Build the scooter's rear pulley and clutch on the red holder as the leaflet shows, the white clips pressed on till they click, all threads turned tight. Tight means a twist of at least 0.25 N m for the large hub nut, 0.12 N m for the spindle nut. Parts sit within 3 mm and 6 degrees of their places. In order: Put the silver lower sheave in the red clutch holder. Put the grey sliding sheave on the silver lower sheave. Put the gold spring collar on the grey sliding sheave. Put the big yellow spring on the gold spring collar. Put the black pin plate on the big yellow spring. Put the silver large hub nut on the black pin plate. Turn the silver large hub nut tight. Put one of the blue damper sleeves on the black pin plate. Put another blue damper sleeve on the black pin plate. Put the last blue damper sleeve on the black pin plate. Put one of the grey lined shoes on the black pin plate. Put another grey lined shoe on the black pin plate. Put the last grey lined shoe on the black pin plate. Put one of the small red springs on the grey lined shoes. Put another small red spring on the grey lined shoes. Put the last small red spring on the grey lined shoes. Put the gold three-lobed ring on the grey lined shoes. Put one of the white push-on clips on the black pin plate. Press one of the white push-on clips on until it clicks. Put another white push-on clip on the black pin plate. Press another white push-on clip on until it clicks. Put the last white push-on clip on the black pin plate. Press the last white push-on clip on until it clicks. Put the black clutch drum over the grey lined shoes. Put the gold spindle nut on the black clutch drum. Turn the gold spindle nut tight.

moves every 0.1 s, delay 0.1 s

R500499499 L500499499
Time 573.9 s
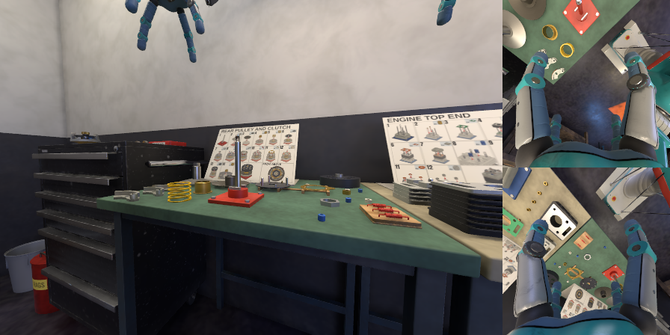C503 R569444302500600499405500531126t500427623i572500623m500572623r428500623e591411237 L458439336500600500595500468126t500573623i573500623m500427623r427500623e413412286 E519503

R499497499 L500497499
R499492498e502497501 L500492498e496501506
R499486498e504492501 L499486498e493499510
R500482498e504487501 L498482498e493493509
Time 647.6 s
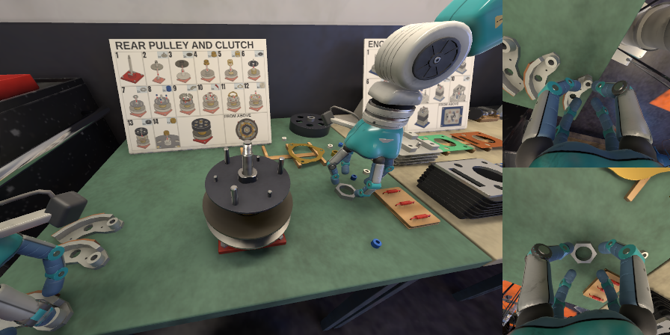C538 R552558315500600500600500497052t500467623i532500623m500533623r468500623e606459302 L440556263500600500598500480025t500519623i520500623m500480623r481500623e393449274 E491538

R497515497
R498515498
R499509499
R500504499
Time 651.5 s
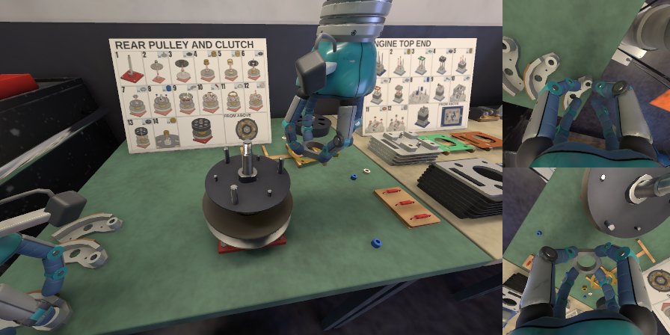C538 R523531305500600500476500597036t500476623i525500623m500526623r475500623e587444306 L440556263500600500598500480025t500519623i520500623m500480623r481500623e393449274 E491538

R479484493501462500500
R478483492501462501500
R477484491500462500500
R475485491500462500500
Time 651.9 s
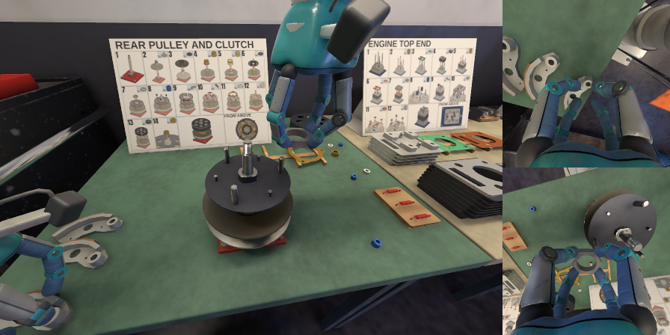C538 R514525302500600501427500568036t500476623i525500623m500526623r475500623e580441306 L440556263500600500598500480025t500519623i520500623m500480623r481500623e394449274 E491538

R472487490500464500500
R472490489500467500500e474499501
R478501492500473500500e478504502
R486513494500481500500e483510503
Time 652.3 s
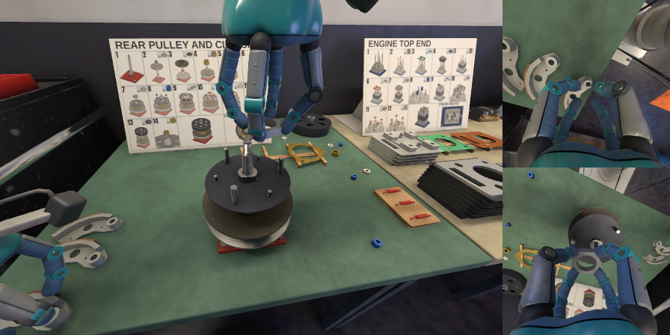C538 R503519298500600500402500521036t500476623i525500623m500526623r475500623e569441307 L440556263500600500598500480025t500519623i520500623m500480623r481500623e393449274 E491538

R494524497500490501500
R499528499
R501524499
R500516499
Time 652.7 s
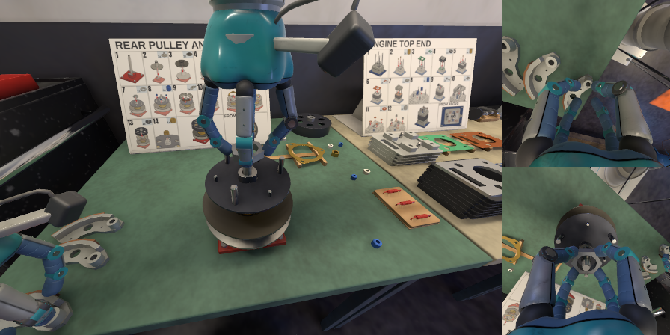C538 R499529297500600500400500503036t500476623i525500623m500526623r475500623e564447309 L440556263500600500598500480025t500519623i520500623m500480623r481500623e393449274 E491538

R500507499
hold
hold
hold
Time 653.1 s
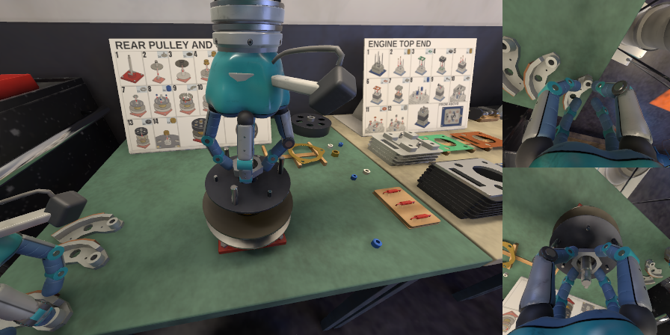C538 R499534297499600500400499503036t500476623i525500623m500526623r475500623e563450309 L440556263500600500598500480025t500519623i520500623m500480623r481500623e393449274 E491538

R500499499
R500501500500500499500
R500502500
R500502500
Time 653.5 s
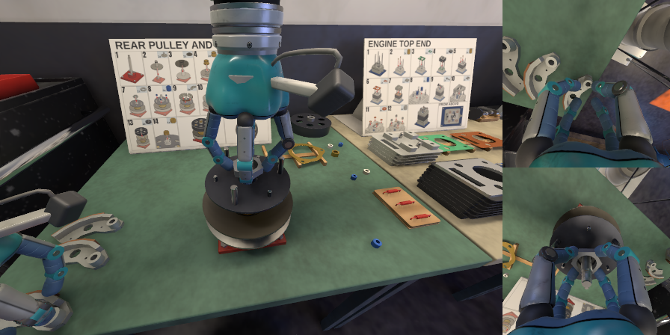C538 R499534297500600500400500503036t500476623i525500623m500526623r475500623e563450309 L440556263500600500598500480025t500519623i520500623m500480623r481500623e393449274 E491538

R500502499
R500502499
R500503499
R500503499
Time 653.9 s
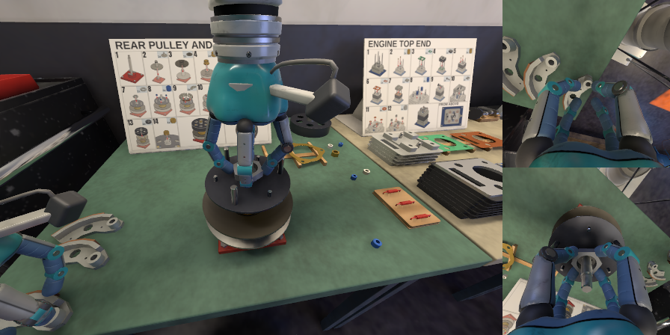C538 R499536297500600500400500503036t500476623i525500623m500526623r475500623e563451310 L440556263500600500598500480025t500519623i520500623m500480623r481500623e393449274 E491538

R500503499
hold
hold
R500499499
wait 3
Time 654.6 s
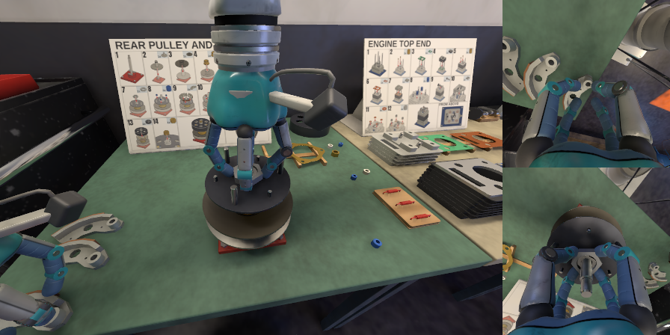C538 R499537297500600500400500503037t500476623i525500623m500526623r475500623e562452310 L440556263500600500598500480025t500519623i520500623m500480623r481500623e393449274 E491538

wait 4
Rt500508497i490499497m500490497r510499497
Rt500504499i495500499m500495499r505500499
Rt500499500i501500500m500501500r499500500
R500500500t500498500i502500500m500502500r499500500
Rt500497500i503500500m500503500r498500500
Rm500502500
hold
R500497499t500499500i499500500m500499500r499500500
R500495499t500499500i499500500m500499500r499500500
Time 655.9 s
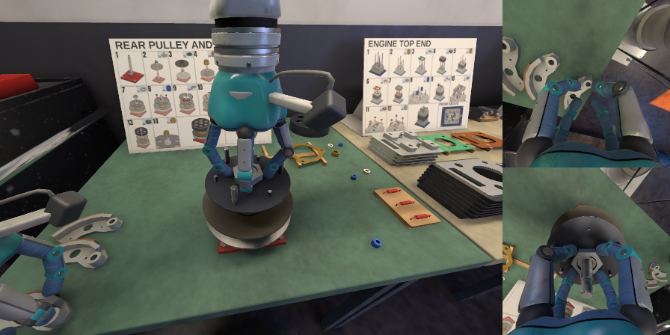C538 R499537297500600500400500503042t500473623i528500623m500529623r473500623e562453310 L440556263500600500598500480025t500519623i520500623m500480623r481500623e393449274 E491538

R499494499i500500501
Ri501500500r499500500
hold
hold
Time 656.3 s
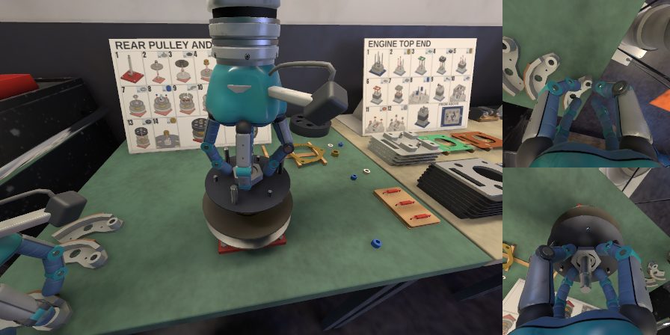C538 R498536297500600500400500503043t500472623i528500623m500528623r472500623e562452310 L440556263500600500598500480025t500519623i520500623m500480623r481500623e393449274 E491538

Rt500505500i495500500m500495500r505500500
hold
Rt500505500r505500500
R500499499501501500500t500502499i498500499m500498499r502500499
R500499499501505500500t500510495i486500494m500486494r514500494
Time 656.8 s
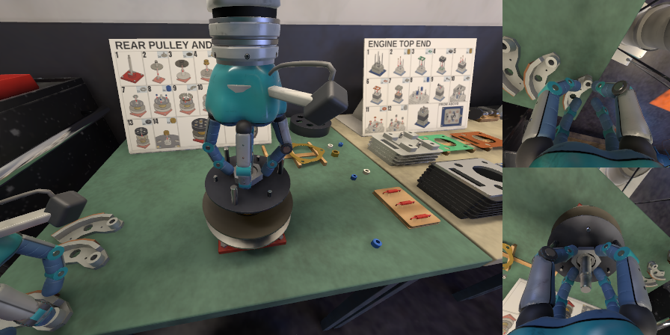C538 R498536297500600500400500503038t500474624i526500624m500526623r474500624e562452310 L440556263500600500598500480025t500519623i520500623m500480623r481500623e393449274 E491538

R500500499500511500500t500518491i475500487m500475487r525500487
R500499500500525500500t500524488i469500482m500469482r531500482
R500499499500539500500t500522489
R501502499499549499500t500518491i474500485m500474485r527500485
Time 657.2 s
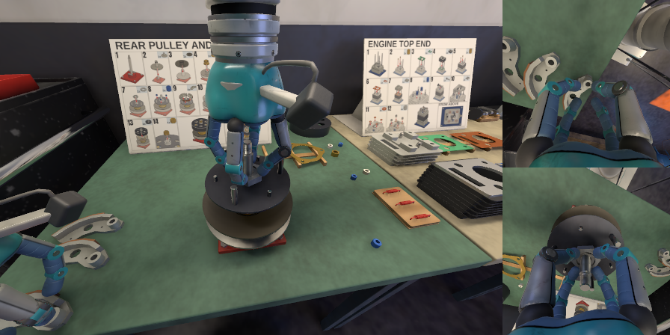C538 R498535297500600501405500530030t500479622i522500622m500522622r478500622e562451310 L440556263500600500598500480025t500519623i520500623m500480623r481500623e393449274 E491538

R501502499499556500500i473500484m500473484r528500484e497497499
R501502499500559500500t500519490i472500484m500472484
R501502499500560500500
R501502499499560500500
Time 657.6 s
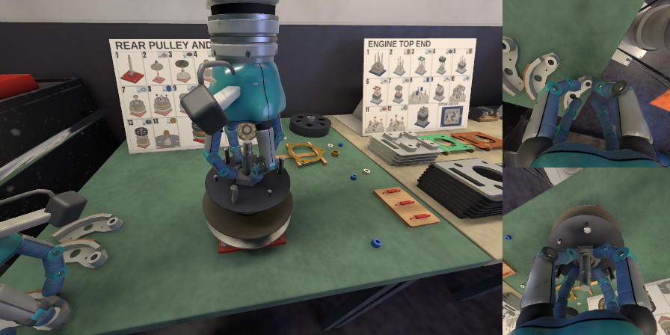C538 R498535297501600500458500591030t500479622i522500622m500522622r478500622e561450309 L440556263500600500598500480025t500519623i520500623m500480623r481500623e393449274 E491538

R500502499499560500500e497497499
R500502499500560500500
R500502499500560500500
R500502499499559501500
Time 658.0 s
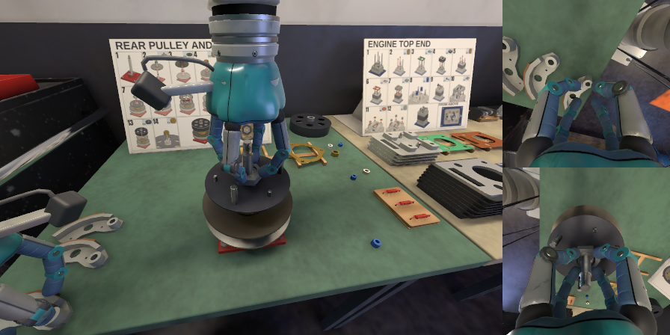C538 R499535297501600500544500590030t500479622i522500622m500522622r478500622e561448309 L440556263500600500598500480025t500519623i520500623m500480623r481500623e393449274 E491538

R500502499499560501500e496495498
R499502499500560500500
R499502499500559500500
R499502500500560501500
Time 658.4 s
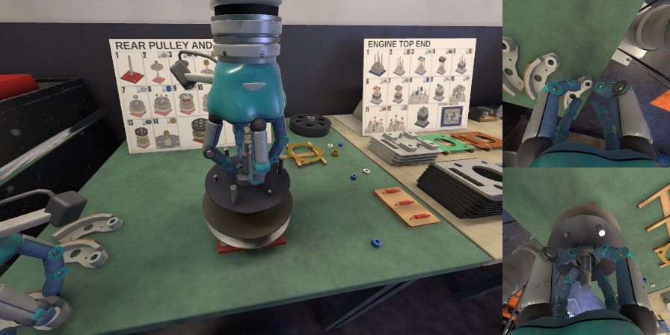C538 R499535297500600500597500522030t500479622i522500622m500522622r478500622e560445308 L440556263500600500598500480025t500519623i520500623m500480623r481500623e393449274 E491538

R499502500500560501500
R499502500500559500500e496494498
R499502500499560500500
R499502501500560500500
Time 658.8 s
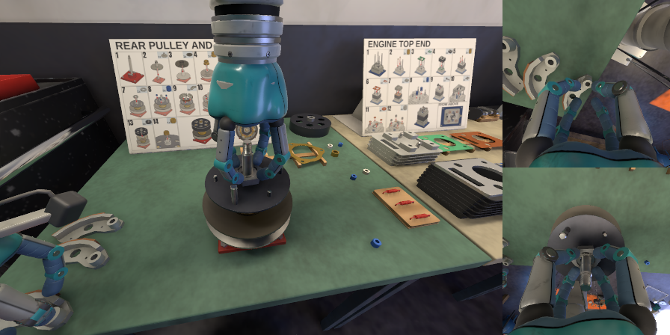C538 R499535297500600500579500438030t500479622i522500622m500522622r478500622e558442307 L440556263500600500598500480025t500519623i520500623m500480623r481500623e393449274 E491538

R499502501500560500500e492491496
R500502501500559500500
R500502501500560500500
R500502501500560500500
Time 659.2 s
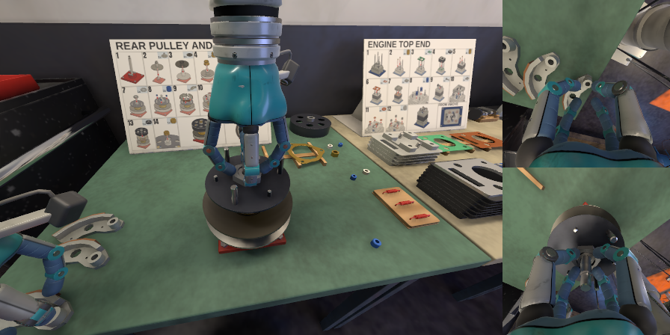C538 R499536297500600500502500400030t500479622i522500622m500522622r478500622e556439305 L440556263500600500598500480025t500519623i520500623m500480623r481500623e393449274 E491538

R500502501500558500500
R500502501500549500500
R501502501500538500500
R501502501500529500500
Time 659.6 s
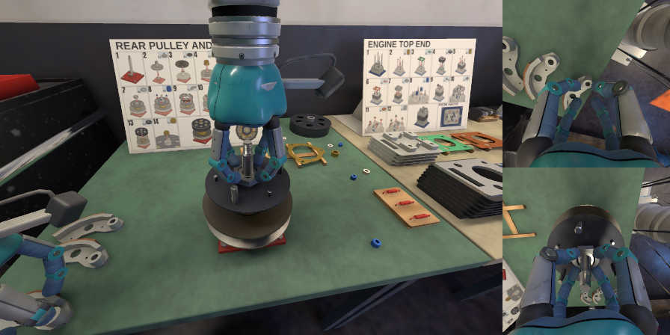C538 R498536297500600501431501428030t500479622i522500622m500522622r478500622e553435303 L440556263500600500598500480025t500519623i520500623m500480623r481500623e393449274 E491538

R501502501500521500500
R501502501500511500500
hold
hold
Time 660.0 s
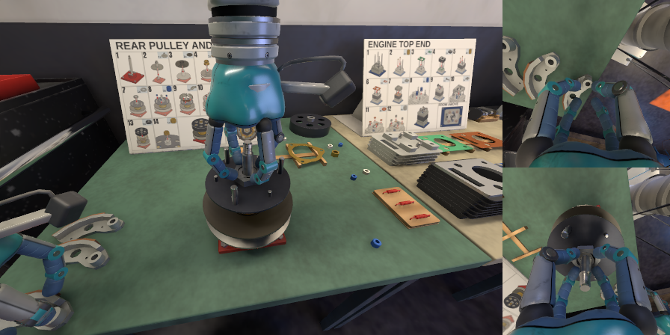C538 R498536297500600501415501447030t500479622i522500622m500522622r478500622e551434302 L440556263500600500598500480025t500519623i520500623m500480623r481500623e393449274 E491538

R501496501
R501491501500498500500t500513494i479500490m500479490r521500490
R501489501500490500500t500502499i494500497m500494497r506500497
R500489500501480500500t500494501i505500500m500505500r495500500
R500492499501464500500t500487504i511500503m500512503r489500503
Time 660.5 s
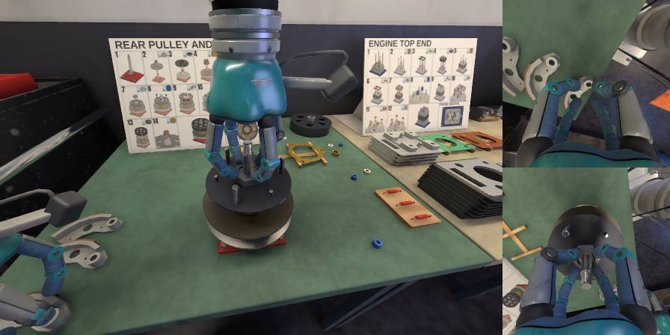C538 R499534297500600500418500442019t500484619i517500620m500517620r483500620e553433302 L440556263500600500598500480025t500519623i520500623m500480623r481500623e394449274 E491538

R500498499500451500500e506507504
R500500500500444500500
R500499499500442500500
R501498498500441500500
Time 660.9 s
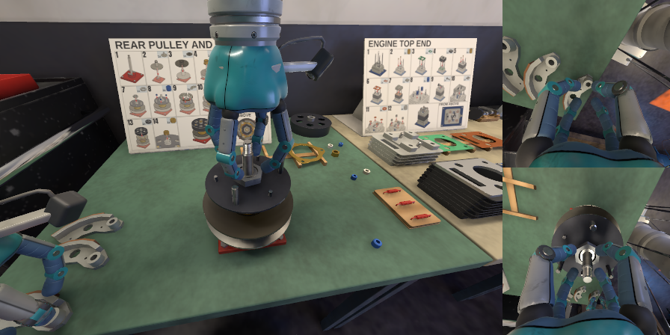C538 R498532297500600500472500404042t500472623i527500623m500528623r473500623e556435304 L440556263500600500598500480025t500519623i520500623m500480623r481500623e393449274 E491538

R501499499500440500500i501500500
R500499499501441500500e505508504
R500499499501441501500
R500499499500441500500
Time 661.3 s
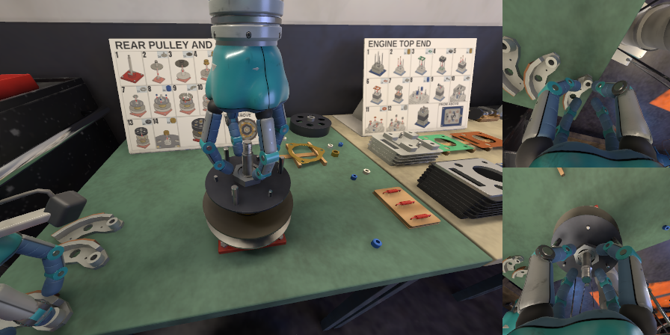C538 R499533297500600500557500418043t500471623i528500623m500528623r472500623e559440306 L440556263500600500598500480025t500519623i520500623m500480623r481500623e393449274 E491538

R500499499500441500500
R500499500500441500500e503506502
R500499499500441500500
R500499499501441500500
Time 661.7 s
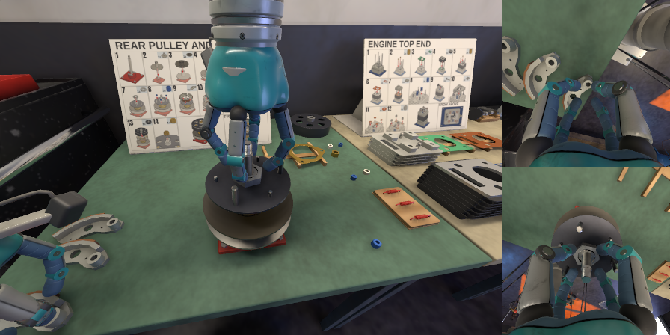C538 R499533297499600500600500492043t500471623i528500623m500528623r472500623e561444307 L440556263500600500598500480025t500519623i520500623m500480623r481500623e393449274 E491538

R500499499500440501500
R501499499500440500500e503506502
R500498500500441500500
R500498499500441500500
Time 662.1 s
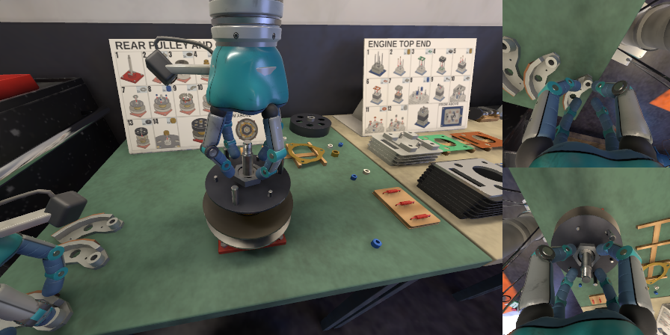C538 R499533297500600499569501573043t500471623i528500623m500528623r472500623e562447308 L440556263500600500598500480025t500519623i520500623m500480623r481500623e393449274 E491538

R500499499500441500500e501504501
R500499499500441501500
R500499499501440501500
R501499499501440500500
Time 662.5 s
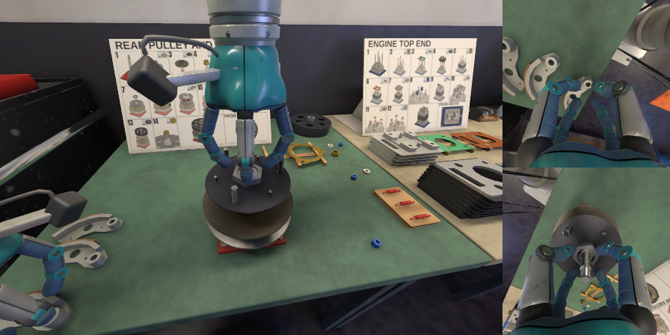C538 R498532297500600499487501599043t500471623i528500623m500528623r472500623e563449309 L440556263500600500598500480025t500519623i520500623m500480623r481500623e393449274 E491538

R500499499500441500500
R500499499500441500500e499502500
R500499500500444500500
R500500499500454500500
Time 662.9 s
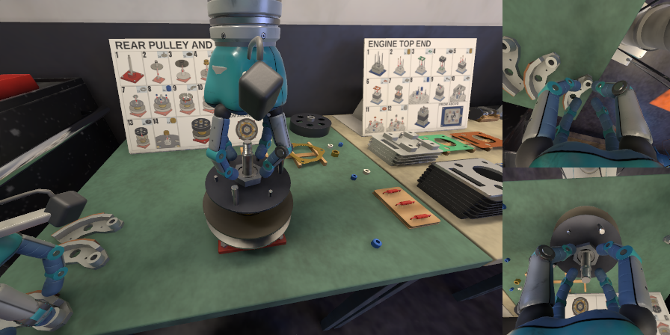C538 R499532297501600500415501552043t500471623i528500623m500528623r472500623e564451309 L440556263500600500598500480025t500519623i520500623m500480623r481500623e393449274 E491538

R500503499500467500500
R500506499501481500500
R500509499
R500506499
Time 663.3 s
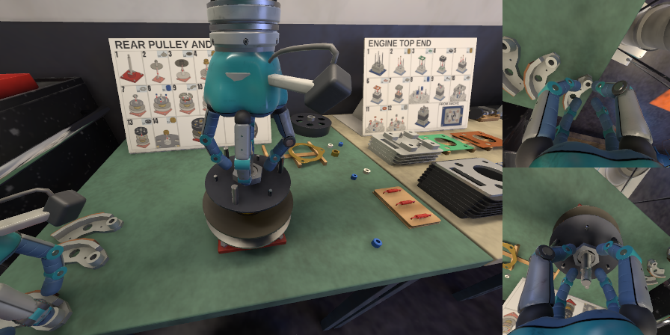C538 R499534297501600500400501503043t500471623i528500623m500528623r472500623e563453310 L440556263500600500598500480025t500519623i520500623m500480623r481500623e393448274 E491538

hold
R500499499
hold
Rt500505500i496500500m500496500r505500500
Rt500506500i495500500m500495500
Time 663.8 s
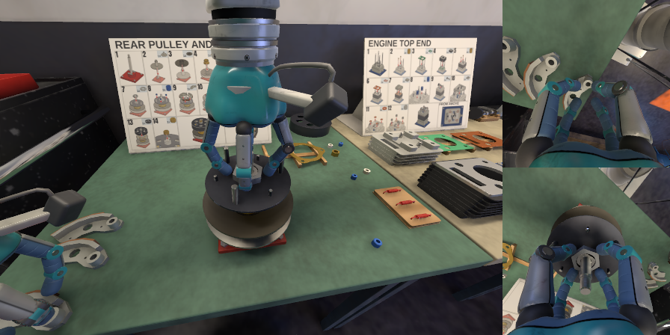C538 R499536297501600500400501502043t500471623i529500623m500528623r472500623e563454310 L440556263500600500598500480025t500519623i520500623m500480623r481500623e393448274 E491538

R500498499t500506500i495500500r506500500
Rt500501499i500500499m500495500r500500499
R500498500500502500500t500506498i493500498m500494498r508500497
R500498500500506500500t500515494i480500492m500482492r521500491
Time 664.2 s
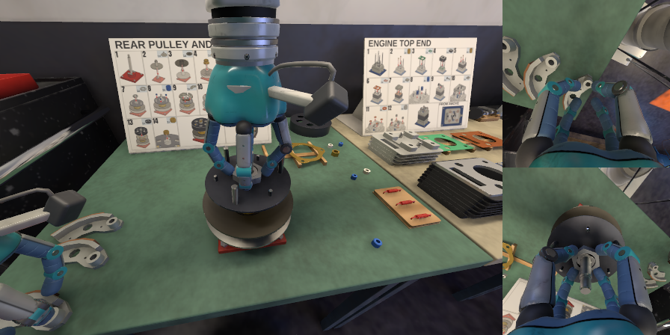C538 R499536297501600500400501503037t500474624i527500624m500525624r473500624e563454310 L440556263500600500598500480025t500519623i520500623m500480623r481500623e393448274 E491538

R500498499500512500500t500523489i469500484m500472484r531500483
R500498499500525500500t500524487i467500481m500470482r533500481
R500499499500538500500i469500483m500472484r531500483
R501501499499549500500i470500483m500473484r530500482e500499500
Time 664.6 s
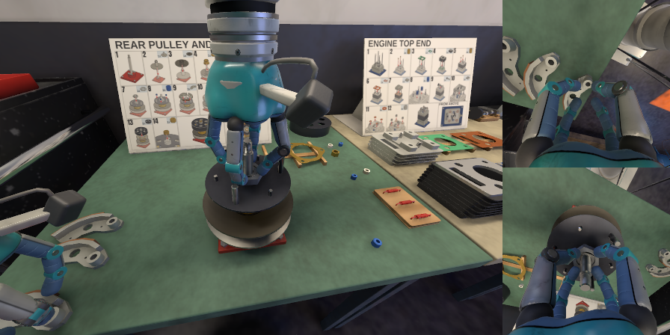C538 R498535297501600500405501530027t500480622i523500622m500521622r477500622e563454310 L440556263500600500598500480025t500519623i520500623m500480623r481500623e393448274 E491538

R501502499499556500500
R501502499500559500500
R500502498500559500500e497496499
R500502498499560500500
